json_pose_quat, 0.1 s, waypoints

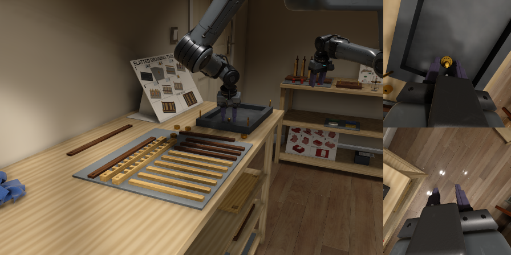R 408 -378 144, 29 -20 -94, -10 -98 18, 40. L 382 127 34, 23 -19 -95, -62 -78 0, 36. Base. Camera -812 862 469, 86 -40 -32, -42 -91 0
{"right": {"position": [0.408, -0.378, 0.144], "rotation": [0.096, 0.983, -0.039, 0.152], "gripper": 0.040}, "left": {"position": [0.382, 0.127, 0.034], "rotation": [0.052, 0.933, -0.327, 0.143], "gripper": 0.036}, "base": [0.000, 0.000, 0.000]}

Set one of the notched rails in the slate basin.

{"right": {"position": [0.408, -0.377, 0.143]}, "left": {"position": [0.382, 0.127, 0.053]}}
